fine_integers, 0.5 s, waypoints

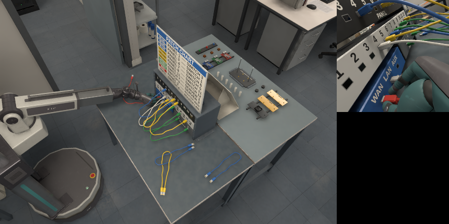R 811 -394 62, 89 -21 -41, -24 -97 -1, 0, tips 15 35 121, 16 63 122, 7 34 79, -9 30 73, -18 31 65. Base. Camera 27 -1199 1400, 44 40 -80, 67 -74 0
81102,-39375,6227,25265,-3156,16329,0,1468,3490,12090,1555,6335,12238,683,3415,7933,-852,2995,7320,-1757,3092,6458,0,0,0

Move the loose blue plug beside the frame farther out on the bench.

75865,-38118,10469,25248,-3157,16278,1018,1514,2671,12184,1473,6850,12284,583,3650,8656,-863,3135,7835,-1764,3254,7045,2,49,5
